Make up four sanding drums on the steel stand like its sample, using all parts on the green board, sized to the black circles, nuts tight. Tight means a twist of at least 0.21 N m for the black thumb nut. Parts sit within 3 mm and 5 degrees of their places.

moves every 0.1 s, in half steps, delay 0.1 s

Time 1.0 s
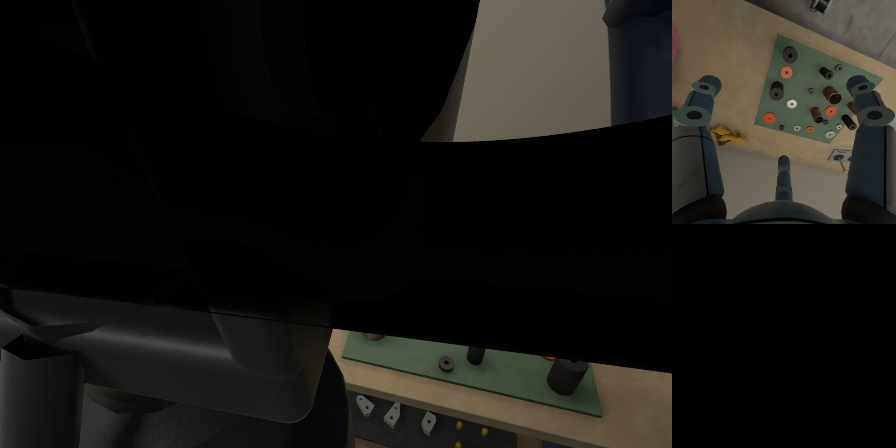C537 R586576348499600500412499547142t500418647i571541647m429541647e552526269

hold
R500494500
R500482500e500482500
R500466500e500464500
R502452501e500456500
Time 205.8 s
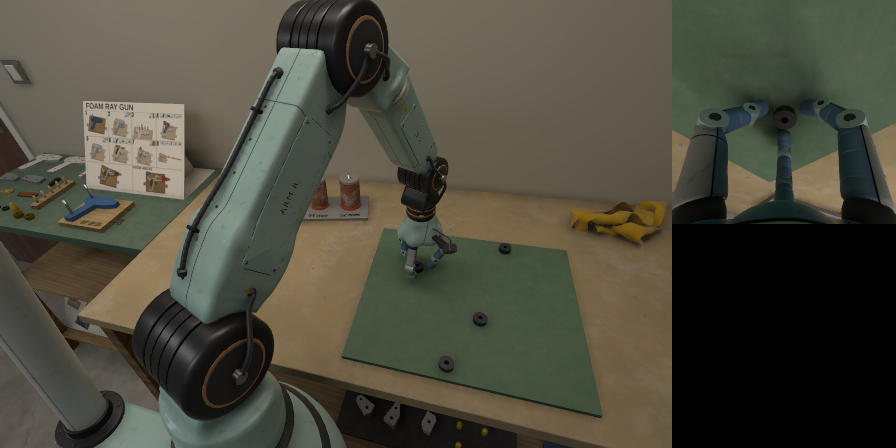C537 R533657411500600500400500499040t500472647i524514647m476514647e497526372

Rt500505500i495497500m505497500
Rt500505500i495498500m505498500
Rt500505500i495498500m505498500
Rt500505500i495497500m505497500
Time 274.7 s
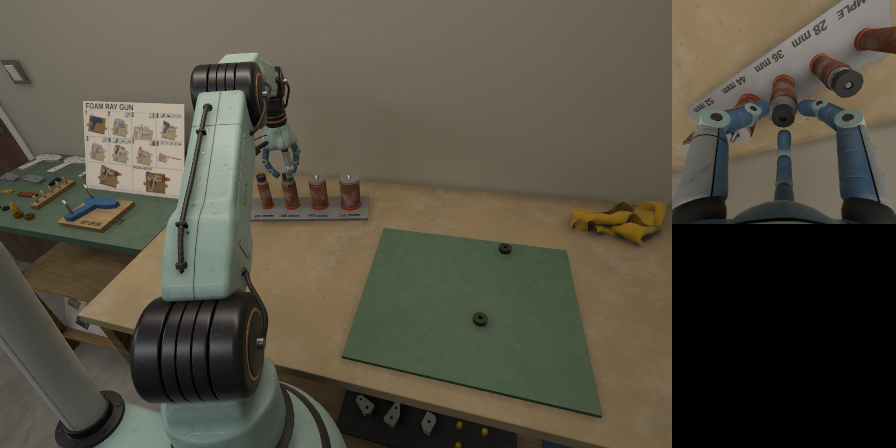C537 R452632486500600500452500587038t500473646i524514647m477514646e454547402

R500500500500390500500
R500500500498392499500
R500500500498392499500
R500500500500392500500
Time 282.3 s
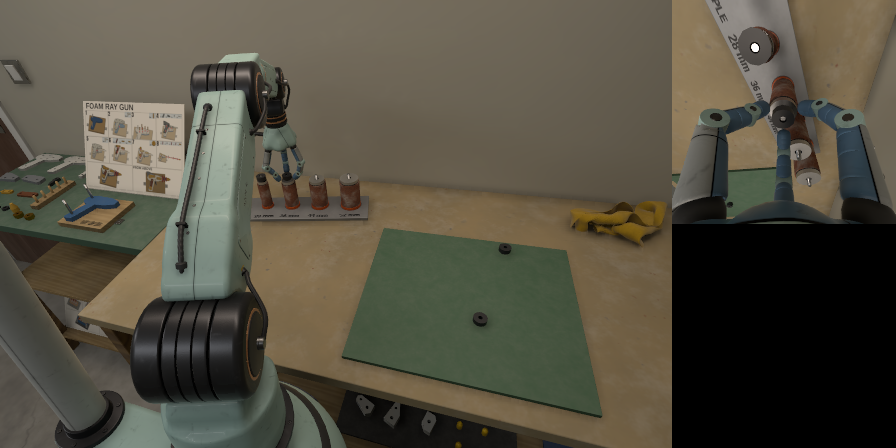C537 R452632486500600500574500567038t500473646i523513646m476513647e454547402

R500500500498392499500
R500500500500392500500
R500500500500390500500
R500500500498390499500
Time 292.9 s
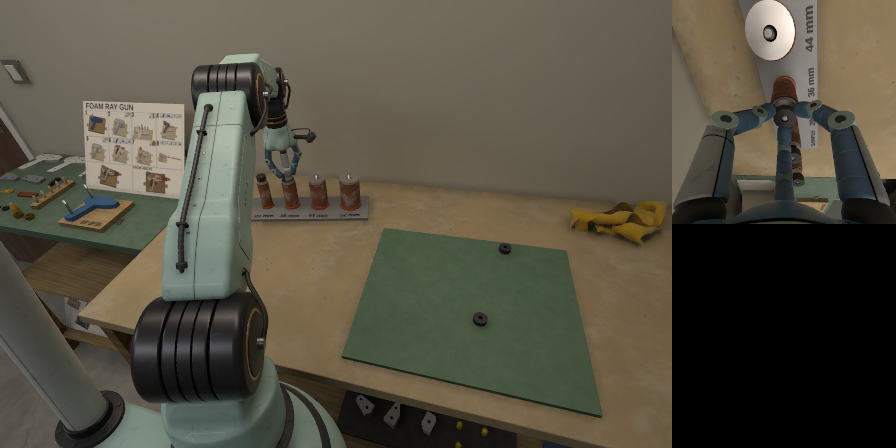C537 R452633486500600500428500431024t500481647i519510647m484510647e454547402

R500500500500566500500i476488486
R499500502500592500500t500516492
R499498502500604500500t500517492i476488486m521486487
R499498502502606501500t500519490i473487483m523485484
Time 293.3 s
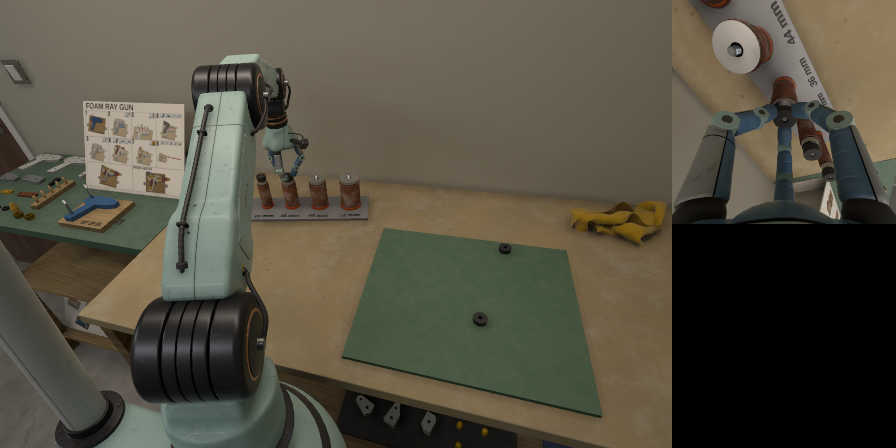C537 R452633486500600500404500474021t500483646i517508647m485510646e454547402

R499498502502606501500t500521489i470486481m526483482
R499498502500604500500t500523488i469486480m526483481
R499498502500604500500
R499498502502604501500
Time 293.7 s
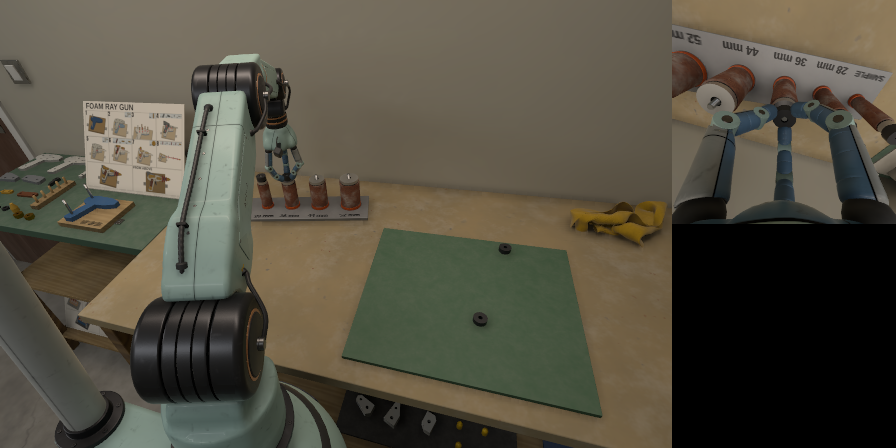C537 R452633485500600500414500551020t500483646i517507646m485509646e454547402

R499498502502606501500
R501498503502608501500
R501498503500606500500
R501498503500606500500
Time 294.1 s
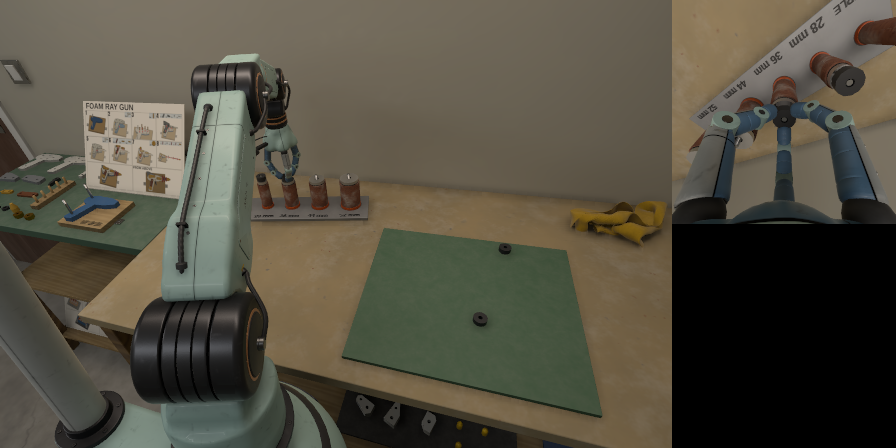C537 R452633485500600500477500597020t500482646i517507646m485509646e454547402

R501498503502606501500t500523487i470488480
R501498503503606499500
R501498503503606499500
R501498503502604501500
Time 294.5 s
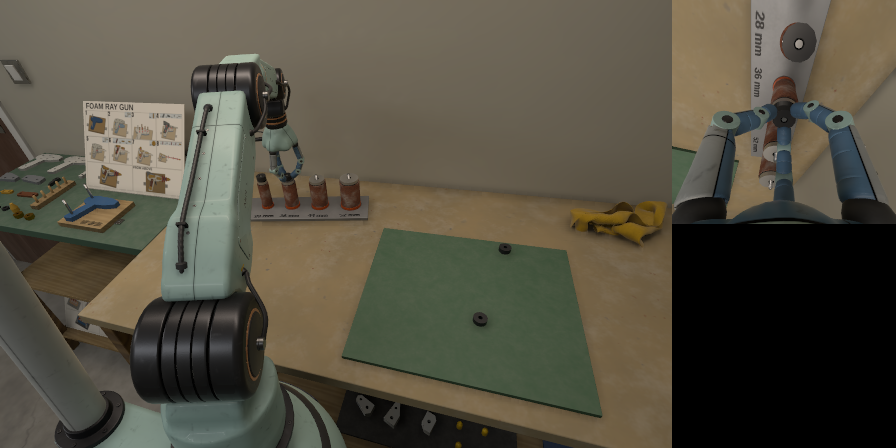C537 R452633485500600500554500584020t500482646i516508646m484509646e454547402

R501498503502596501500
R501498503500588500500m527482480
R501498503500576500500
R501498503502566501500i468490480m525480480
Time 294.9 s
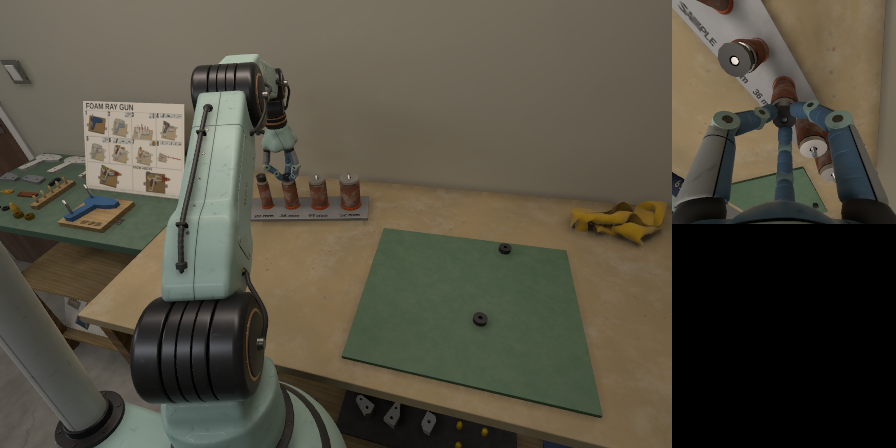C537 R452633485500600500596500527020t500483646i517506646m485511646e454547402

R502498501503560499500
R502496501501554498500i467493480m524477480
R501496503500548500500i466494480m523476480
R503498502500544500500
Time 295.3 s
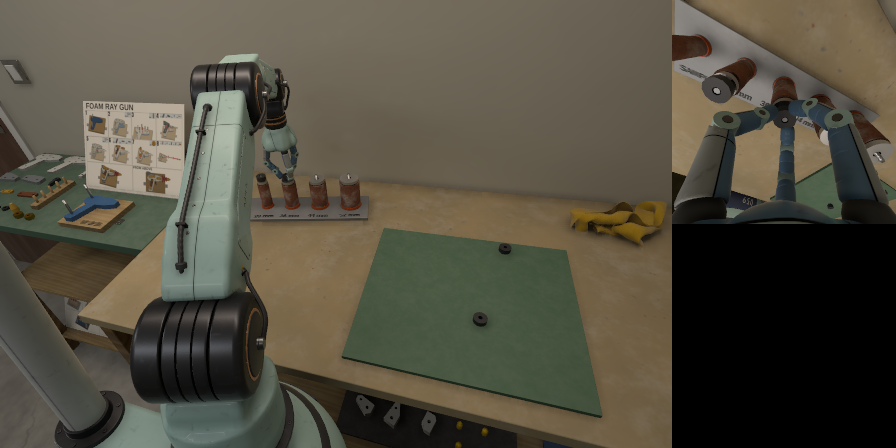C537 R452633485500600500598500481020t500483646i518504646m487513646e454547402

R502498501500538500500i465496480m521473480
R502498501500532500500
R502498501502526501500t501522488i464497480m520471480
R502498501503520499500
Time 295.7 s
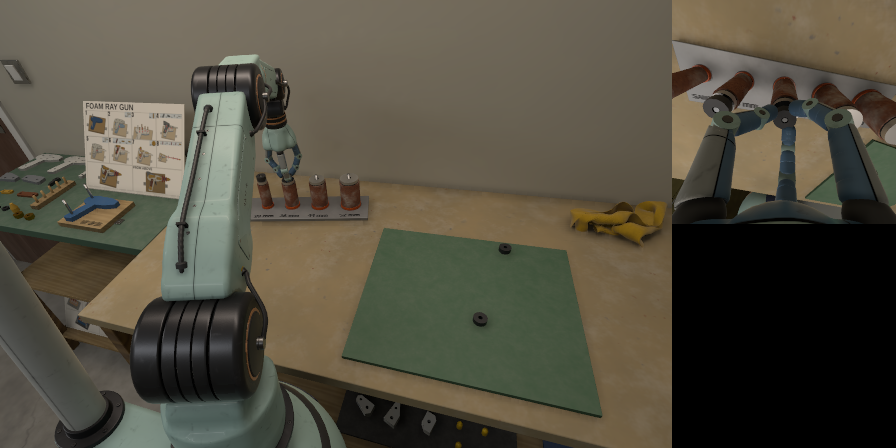C537 R452633486500600499589500455020t500483646i518505646m488514646e454548402

Rt501522487i465496480m520469479
R502498501500504500500t501523487i469490481m519469479
hold
hold
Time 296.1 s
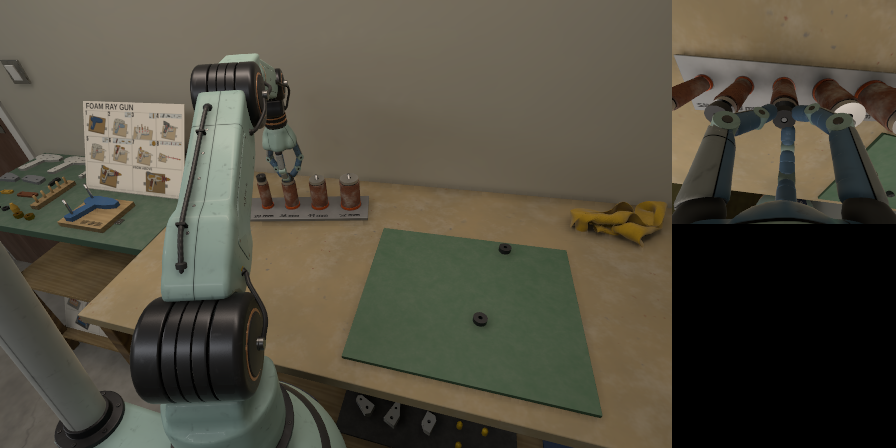C537 R452633486500600500585500448020t500482646i514511646m487513646e454547402

R499498502500514500500
R499498502500526500500t501523487i471490482m519469479
R501498503500530500500
R501498503500528500500
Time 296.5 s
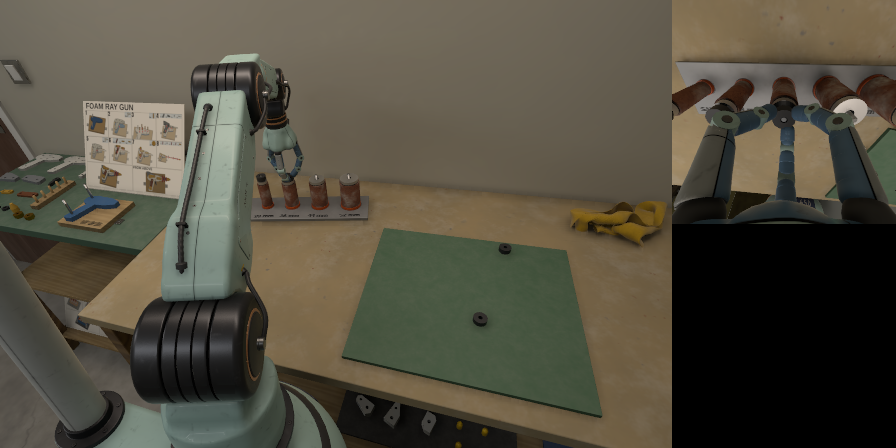C537 R452633486500600500580500441020t500482646i514511646m487513646e454547402

R499498502500524500500
R499498502500518500500t501524487i472490483m518468479
R501498503500512500500
hold
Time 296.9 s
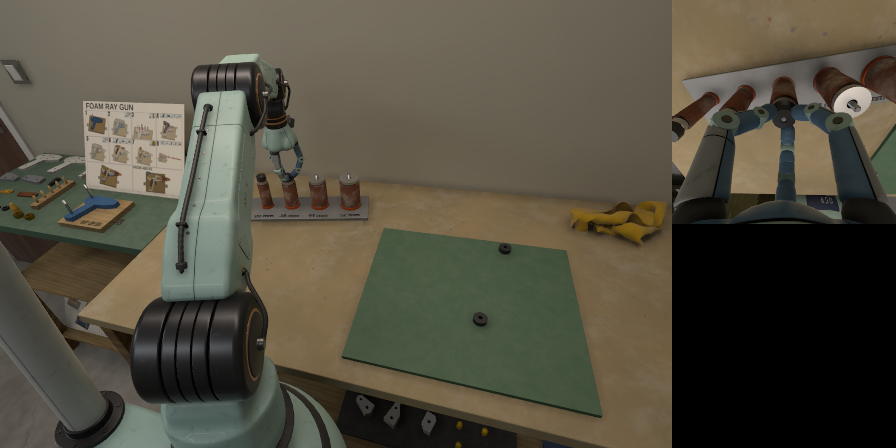C537 R452633485500600500570500429020t500482646i515510646m487513646e454547402

Rt501524486m518467478
hold
Rt501519490i478493488m516474484
Rt500507497i492498497m506493496
Rt500499500i501501500m499501500
Rt500497500i502502500m497501500
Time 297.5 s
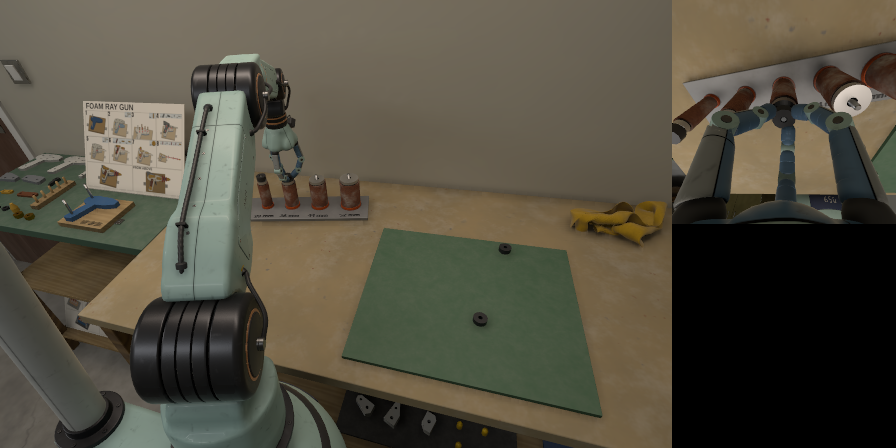C537 R452633486500600500569500427022t500481647i516510647m488515646e454547402

Rt500495500i504503500m495501500
Rt500491500i508504500m491500500
R498500499t500494500i507503500m491500500
Rm493498500
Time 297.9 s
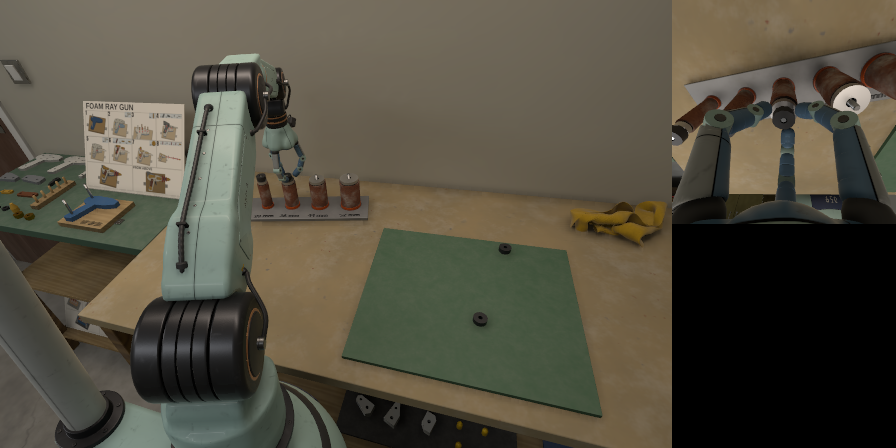C537 R452633486500600500568500427035t500474647i521513647m481516646e454547402

Rm497498500
hold
hold
R500500500500494500500t500499500i501500500m499500500
R500500500500488500500
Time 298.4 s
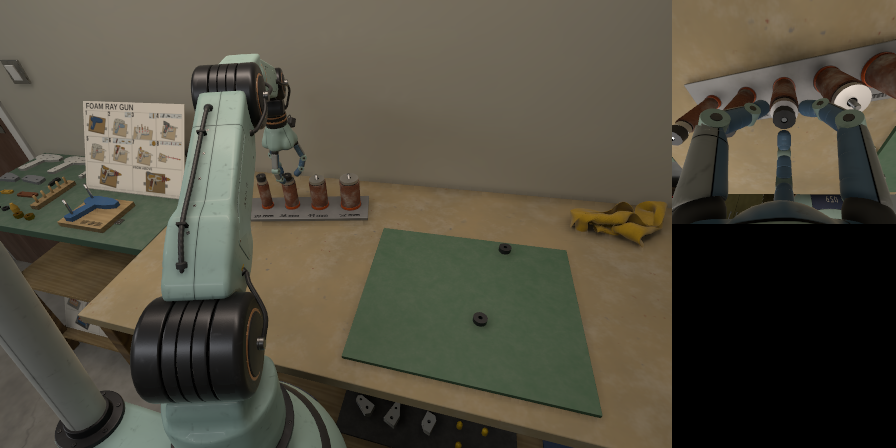C537 R452633486500600500568500427040t500472647i524514647m476514646e454547402

R500498500500486500500
R500494500500488500500t500499500
R500484500500492500500
R502476497500496500500
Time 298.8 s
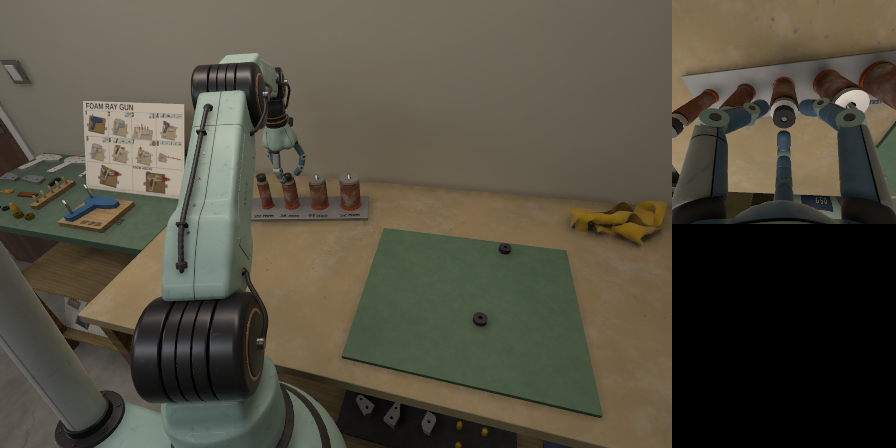C537 R452632486500600500574500433041t500471647i525514647m475514646e454547402

R514470485500492500500
R529470468500486500500
R546482448500478500500
R561498432498470499500
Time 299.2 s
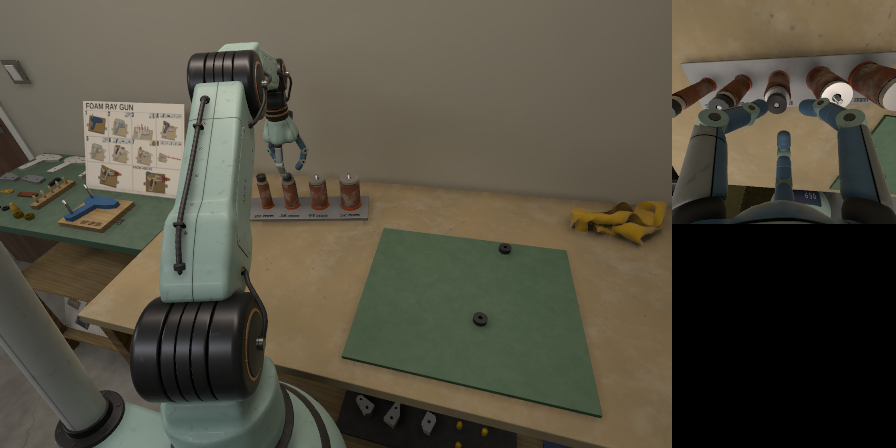C537 R455626482500600500579500439042t500471647i525514647m475514646e456541398

R569508422498466499500
R571512422500464500500
R569514422498466499500
R569514422498466499500
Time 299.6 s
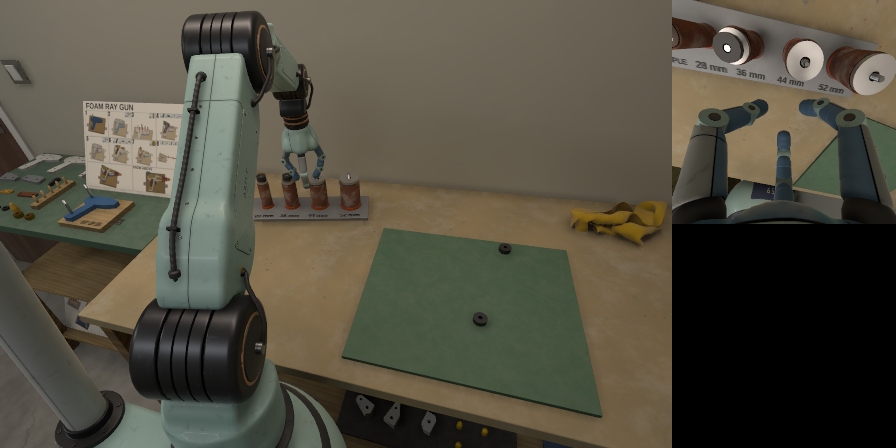C537 R470627467500600501592500460042t500471647i525514647m475514646e463527388

R567512424498466499500
R569512422498466499500
R569514422498466499500
R569514422498466499500
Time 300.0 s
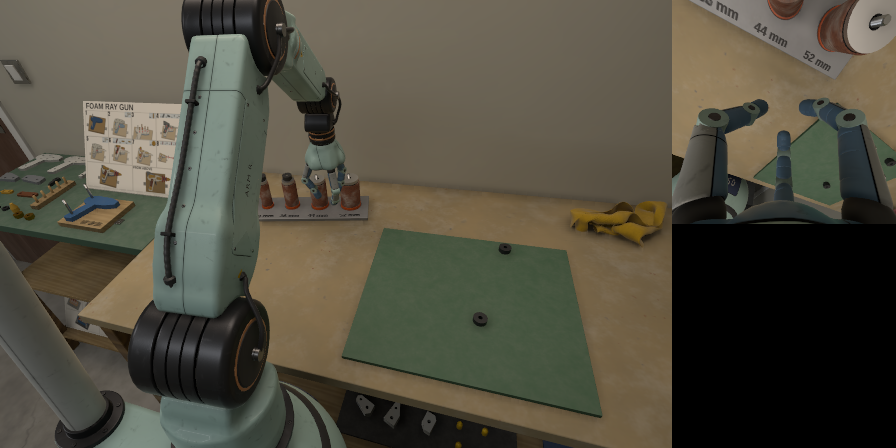C537 R486630450500600501599500485042t500471647i525514647m475514646e469519379

R570514423498464499500
R570512423498464499500
R569514422497466501500
R569514422498466499500
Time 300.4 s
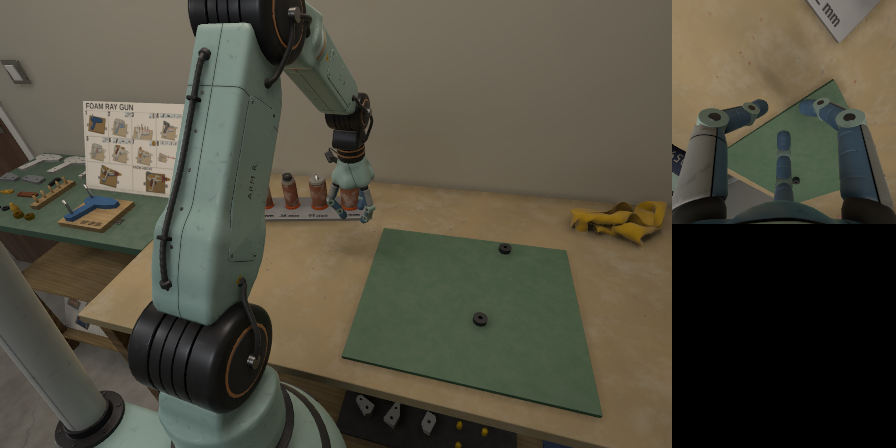C537 R501634433500600501599500512042t500471647i525514647m475514646e475515371

R569514422498466499500
R569512422498466499500
R571514422498464499500
R569514422498464499500
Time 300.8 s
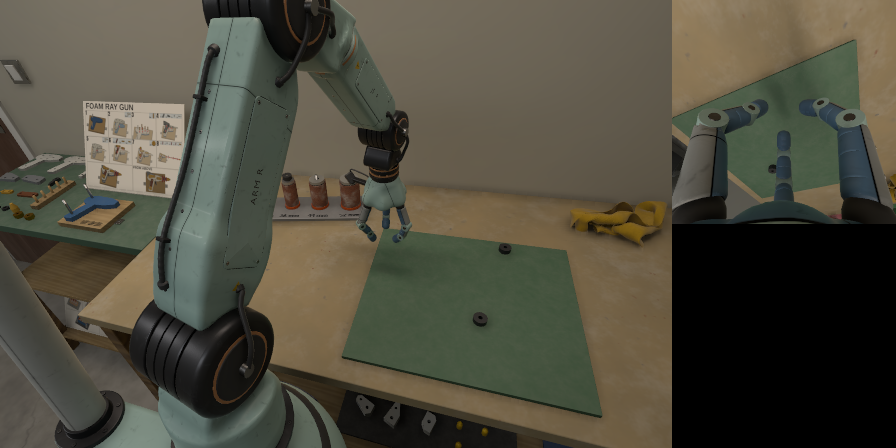C537 R517636416500600500593500537042t500471647i525514647m475514646e482513365

R569514422498466499500
R569512422498466499500
R570514421498464499500
R569514422498466499500
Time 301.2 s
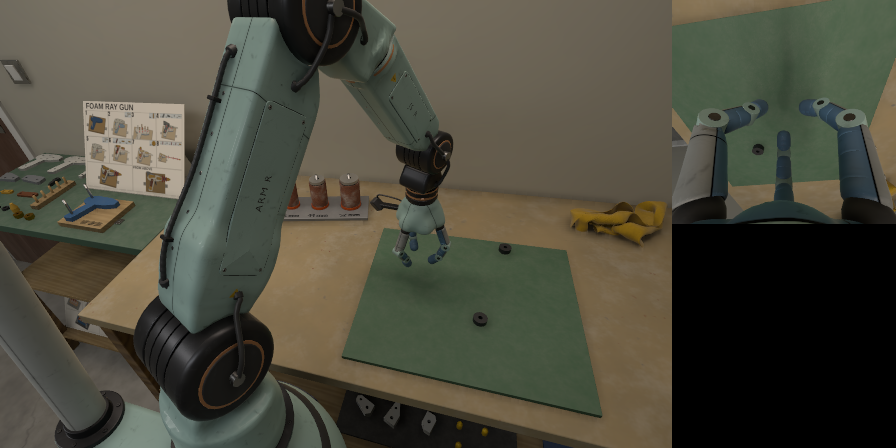C537 R532639399500600500580500560042t500471647i525514647m475514646e490512359

R569514422498466499500
R567512424498466499500
R561512432498470499500
R554510442498474499500
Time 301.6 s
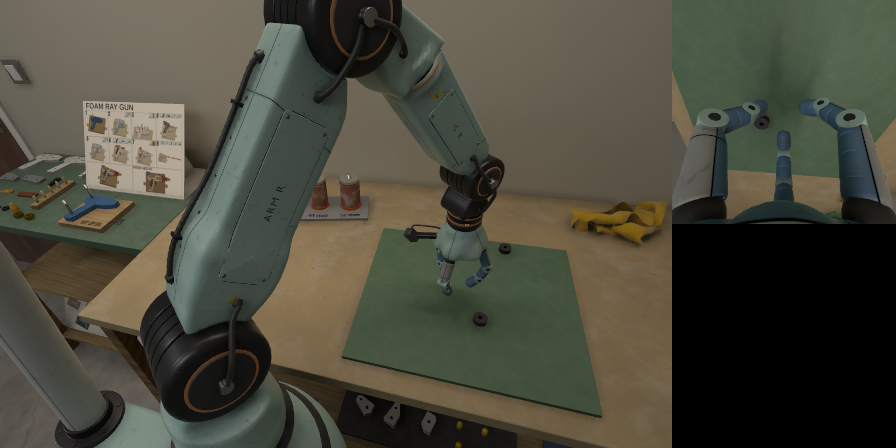C537 R548643382499600500561500579042t500471647i525514647m475514646e498514353

R537508459498480499500
R524504472499486497500
R512502488
hold
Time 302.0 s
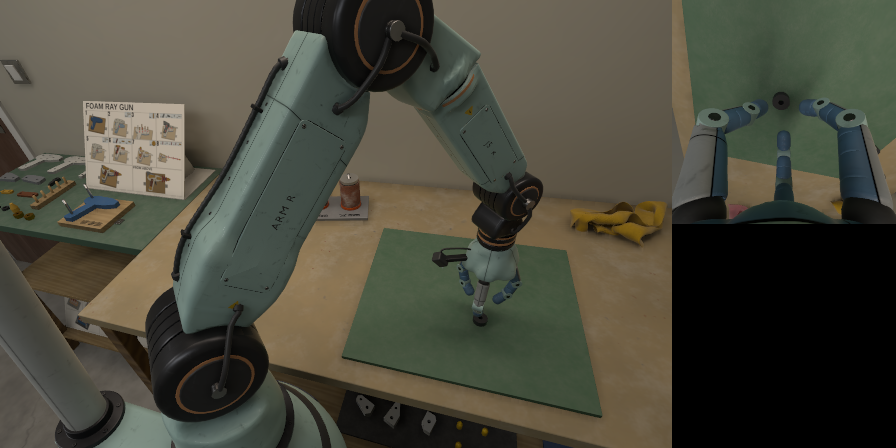C537 R557644373500600500548500588042t500471647i525514647m475514646e504516350

R500500500500500500500
hold
hold
hold
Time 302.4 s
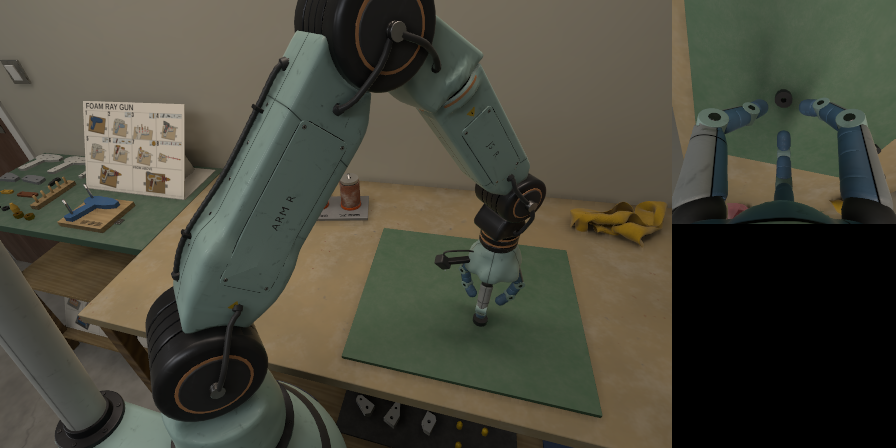C537 R557644372500600500548500588042t500471647i525514647m475514646e504516349

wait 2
R500518500
R500536500
R500546500
R500546500
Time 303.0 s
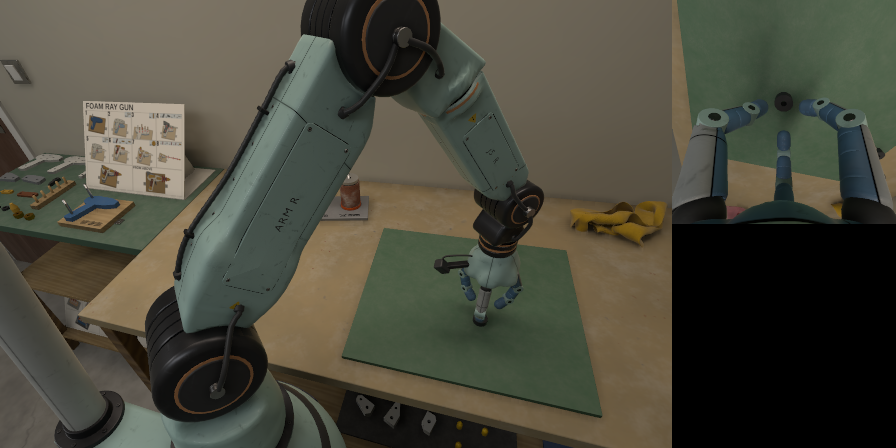C537 R557648372500600500548500588042t500471647i525514647m475514646e506518351

R500532500
R500520500
R500512500
R500510500
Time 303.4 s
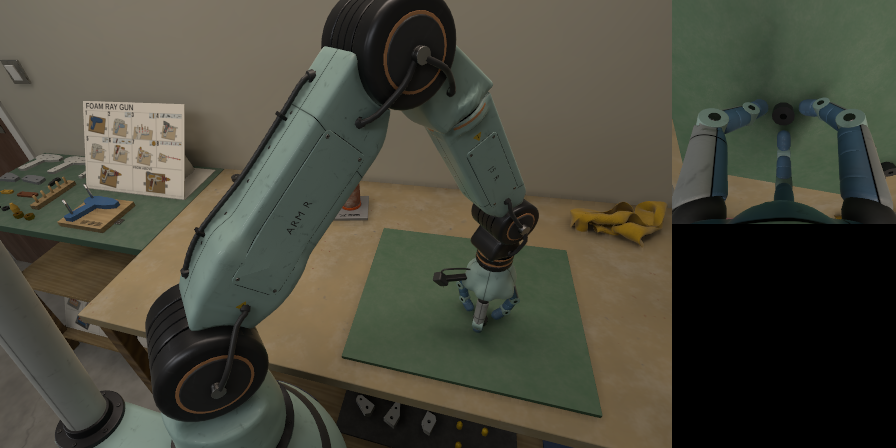C537 R557656372500600500548500588042t500471647i525514647m475514646e510522353

R500506500
hold
hold
Rt500505500i496498500m504498500
hold
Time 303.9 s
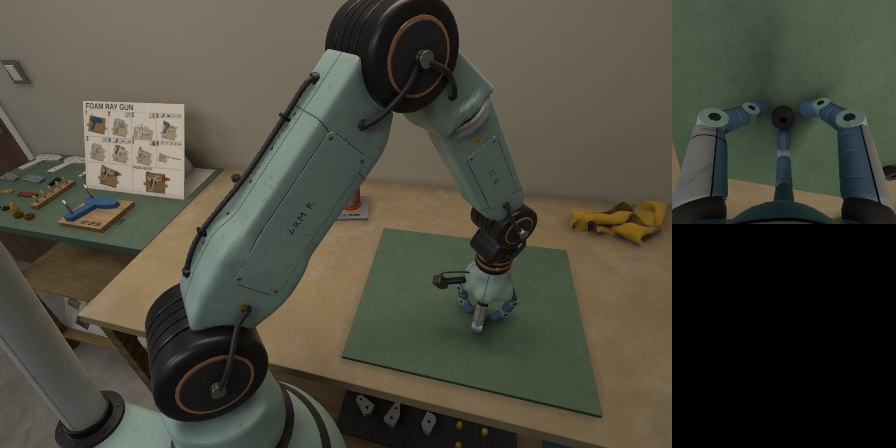C537 R557657372500600500548500588042t500471647i525514647m475514646e511523353

Rt500505500i496498500m504498500
Rt500505500i496498500m504498500
Rt500505500i496498500m504498500
Rt500505500i496498500m504498500
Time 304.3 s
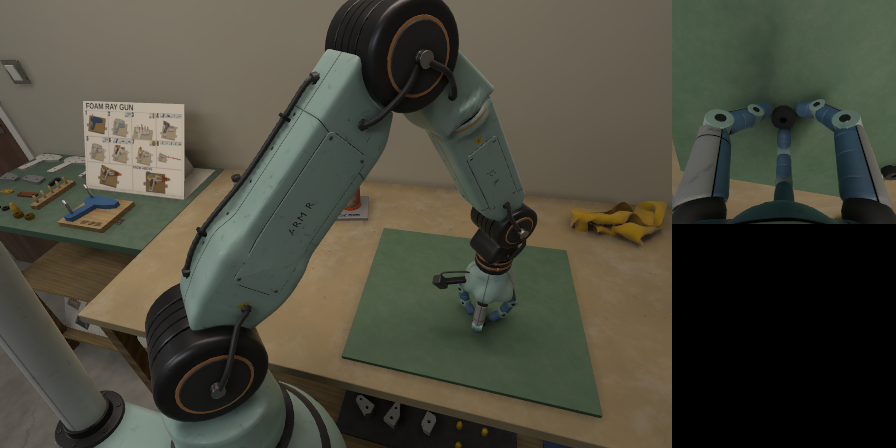C537 R557657372500600500548500588032t500477647i521512647m479512646e511523353

Rt500505500i496497500m504498500
Rt500505500i496497500m504497500
Rt500503498i495497498m504497498
Rt500509495i488493493m512493493
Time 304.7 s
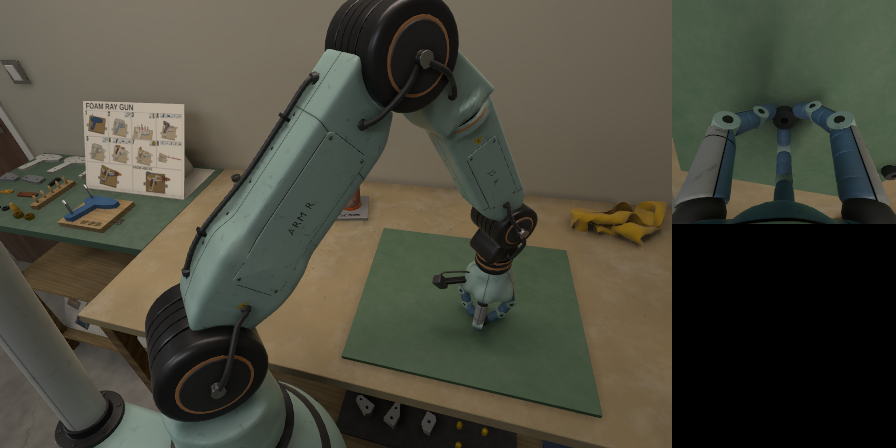C537 R557657372500600500548500588024t500481647i517510647m482510647e511523353

Rt500515492i481489488m519489489
Rt500516492i480489488m520489489
Rm519490489
R500496500i481489489
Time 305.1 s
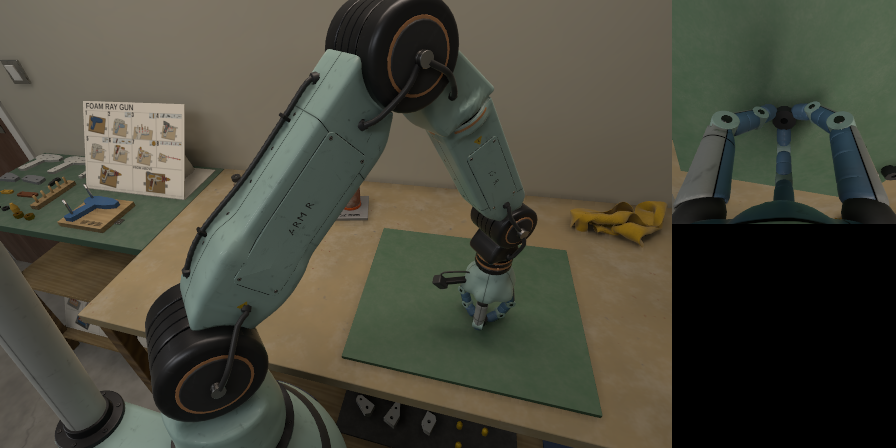C537 R557657372500600500548500588021t500482646i516509646m483509646e511523353

R500492500
R500484500
R499474502500498500500
R488464516500486500500
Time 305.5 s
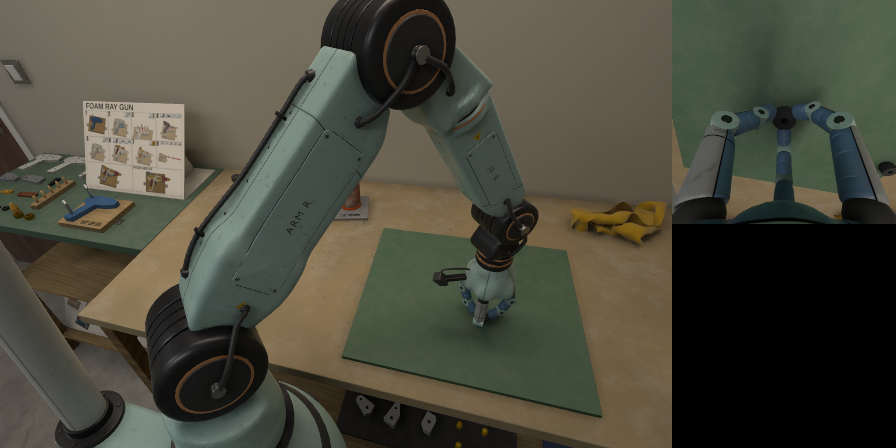C537 R557654372500600500547500588021t500482646i516509646m484510646e510522352

R475458534499470502500
R456462560499450502500
R442470579500434500500
R437478588500428500500
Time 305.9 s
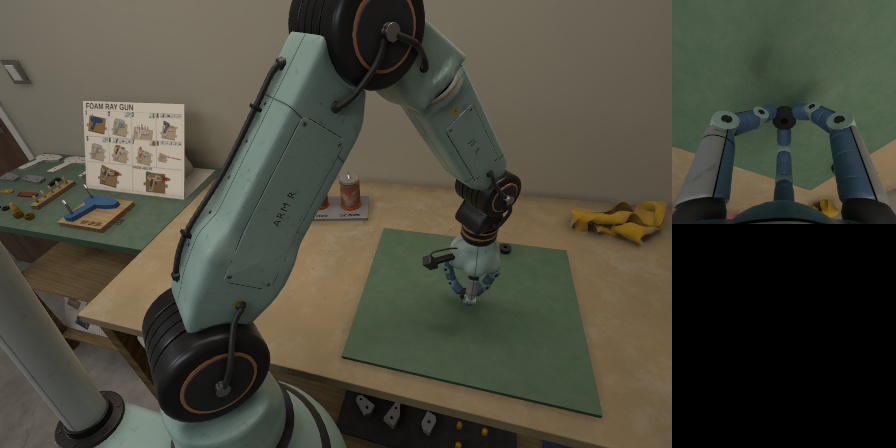C537 R550646382500600500520500598021t500482646i516509646m484510646e503517354

R436480590500426500500
R436480590500426500500
R437482588499426502500
R436480590501424503500
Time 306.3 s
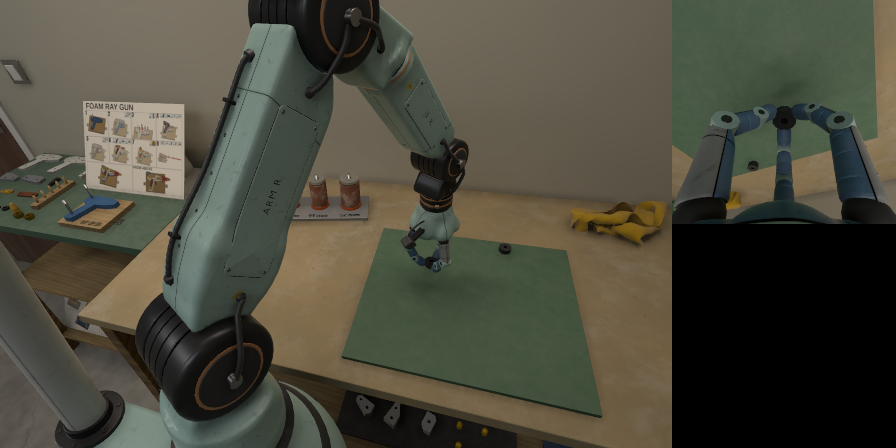C537 R535642401501600499464501593021t500482646i516509646m484510646e493515360

R436480590502426501500
R435480591502424501500
R434482589500426500500
R436482590500426500500
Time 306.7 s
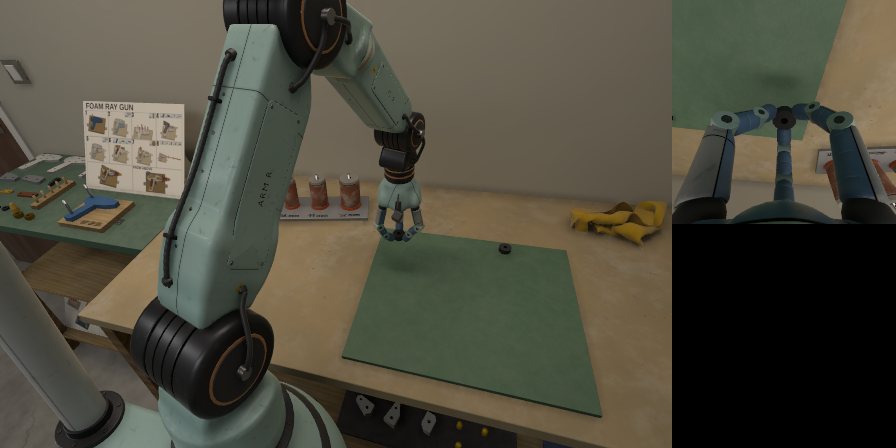C537 R521637421500600500419500558021t500482646i516509646m484510646e485515367

R437482588501426503500
R434480589501424503500
R437480588502426501500
R437482588500426500500
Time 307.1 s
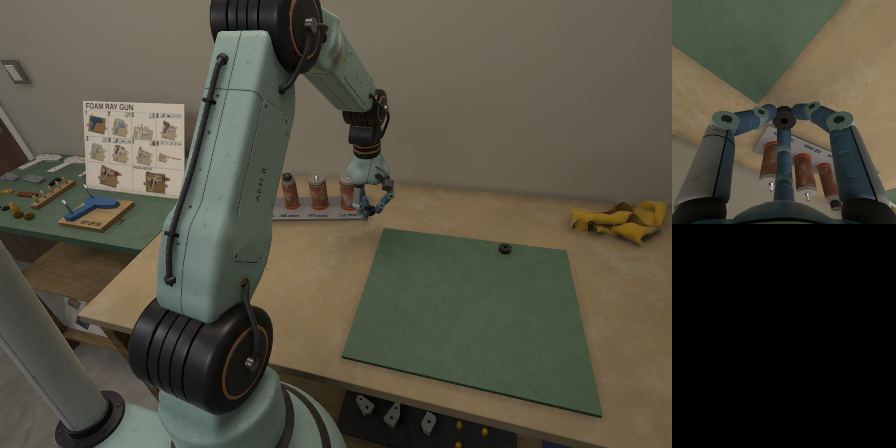C537 R506633440500600499400500505021t500482646i516509646m484510646e479518375

R437482588500426500500
R436482590502426501500
R437480588502426501500
R434480589502424501500
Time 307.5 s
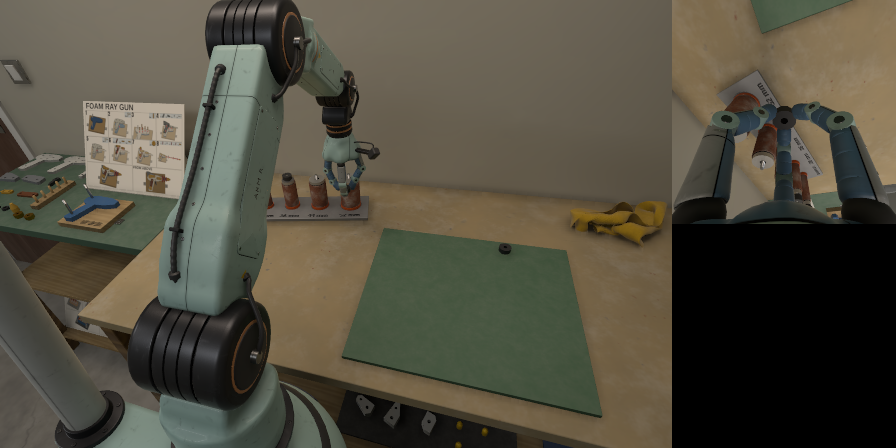C537 R492629459500600499413500450021t500482646i516509646m484510646e473525384

R435482587500426500500
R441484581500432500500i482488489m518489490
R450486570502442501500
R463488553502456501500
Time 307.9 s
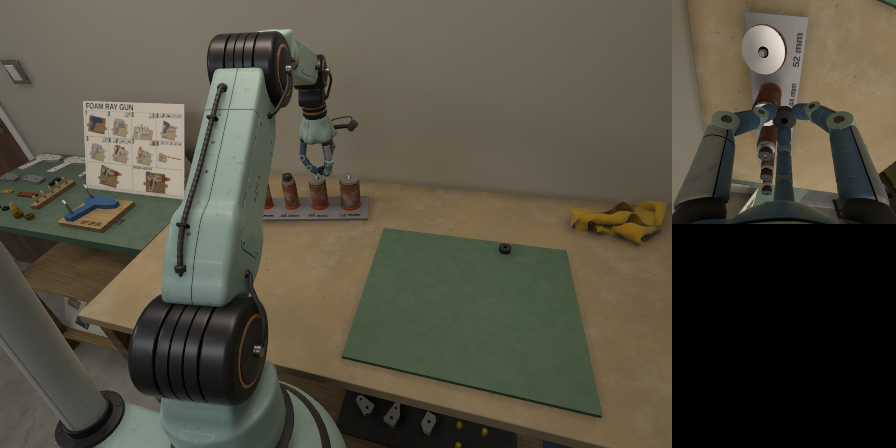C537 R478625477500600499451499413021t500482646i516509646m484509646e467536394

R476494532502472501500
R489498514502486501500
hold
hold
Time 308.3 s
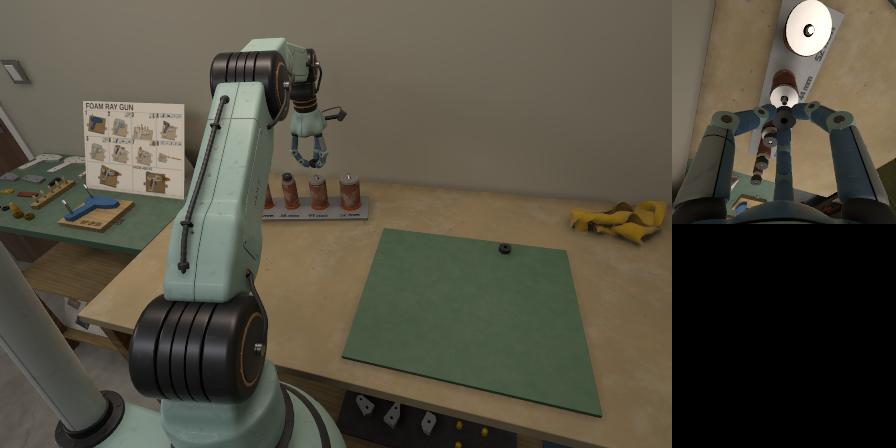C537 R473623484500600500469500405021t500482646i516509646m484509646e464543399

R500500500
hold
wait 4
R500516500
R500530500
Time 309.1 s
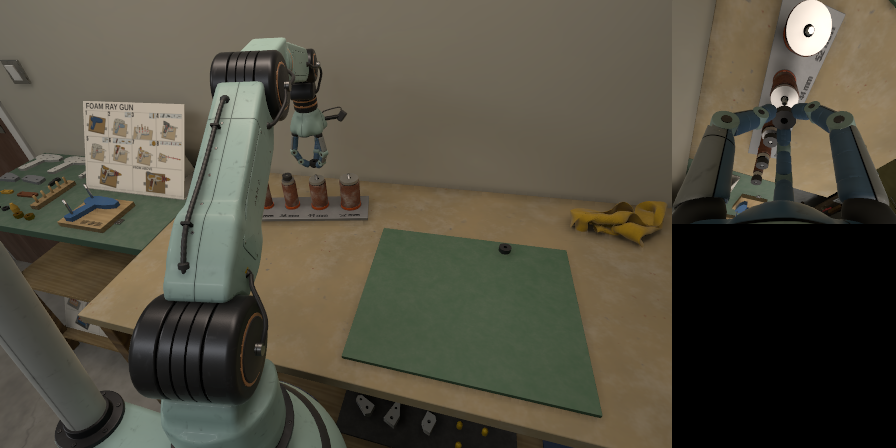C537 R473623484500600500468500405021t500482646i516509646m484509646e464543399

R502528501
R502518501
R500514500
R500510500
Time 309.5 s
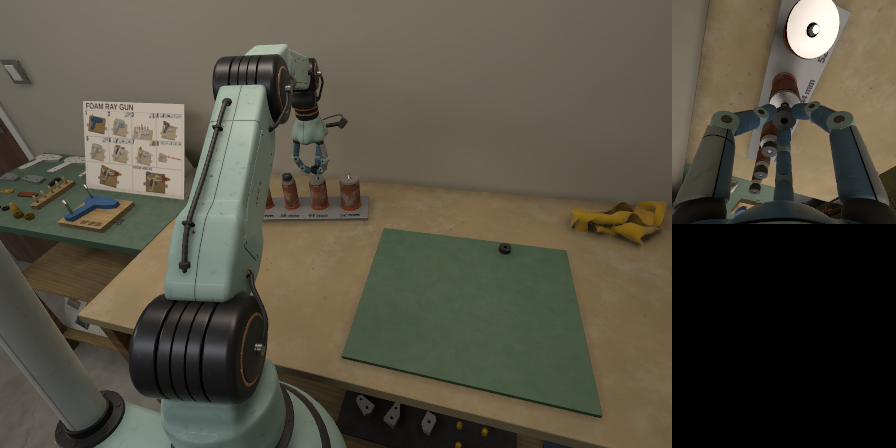C537 R473629484500600500468500405021t500482646i516509646m484509646e464545400

R500508500
R500508500
hold
hold
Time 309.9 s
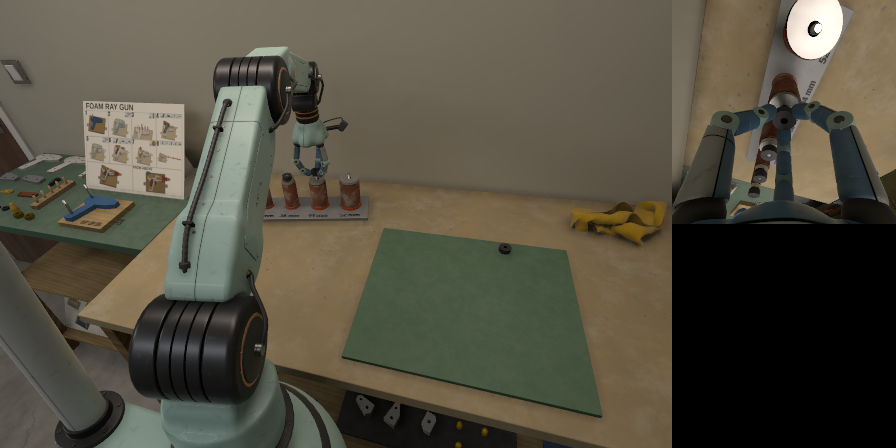C537 R473631484500600500468500405021t500482646i516509646m484509646e464545400

hold
hold
R500504500
R500508500
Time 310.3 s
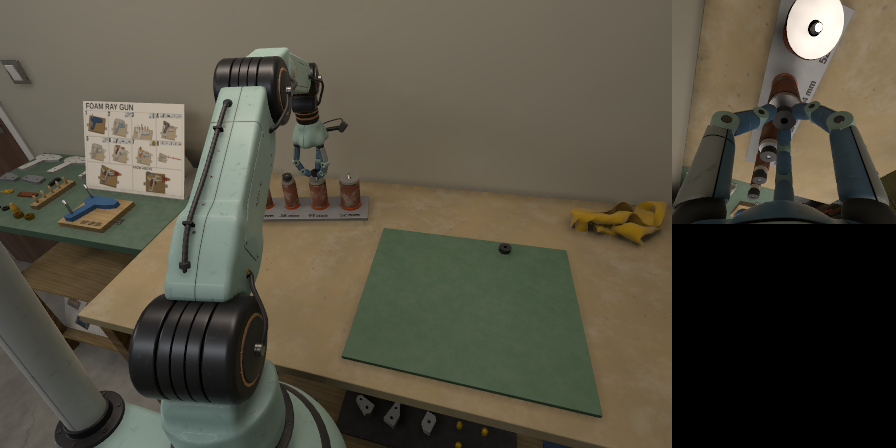C537 R473631484500600500468500405021t500482646i516509646m484509646e464545400

R500508500500502500500
R500506500500506500500
R502504501500518500500
R502504501500536500500
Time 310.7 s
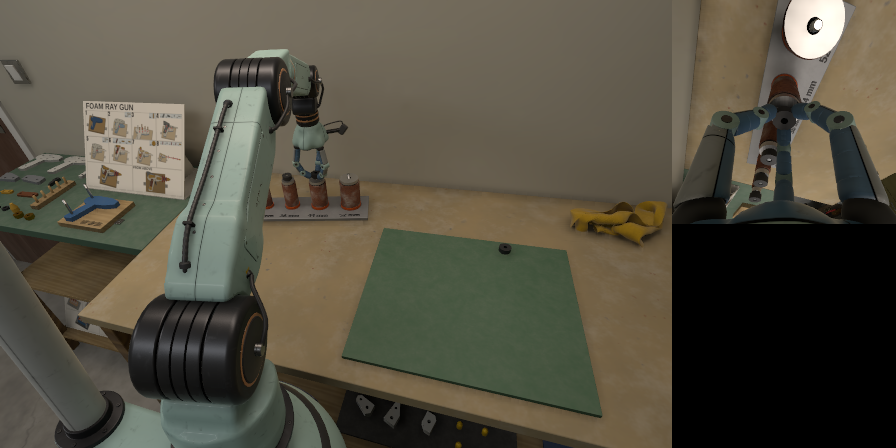C537 R473633483500600500465500406021t500482646i516509646m484509646e464546400

R502504501500566500500
R502502501500594500500
R500502500500606500500
R500504500500608500500
